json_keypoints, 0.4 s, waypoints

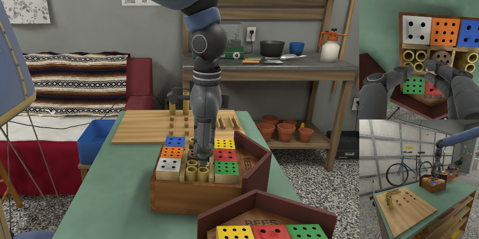R 784 -343 975, -1 3 -100, 12 99 3, 22, tips 0 -22 176, 15 20 177, -15 23 178. Base. Camera 719 -958 1319, 1 92 -38, 100 -1 0
{"arm": {"points": [784.5, -346.1, 1095.3, 781.1, -363.2, 974.8, 786.1, -321.8, 976.0], "thumb": [0.0, -22.5, 176.1], "index": [15.2, 20.4, 177.4], "middle": [-15.2, 23.0, 178.1]}, "base": [0.0, 0.0, 0.000]}

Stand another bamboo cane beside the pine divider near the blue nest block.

{"arm": {"points": [784.8, -345.1, 1096.4, 780.9, -367.7, 975.9, 787.1, -316.6, 977.0], "thumb": [0.0, -27.6, 176.1], "index": [15.2, 26.3, 178.3], "middle": [-15.2, 26.9, 178.1]}, "base": [0.0, 0.1, 0.001]}
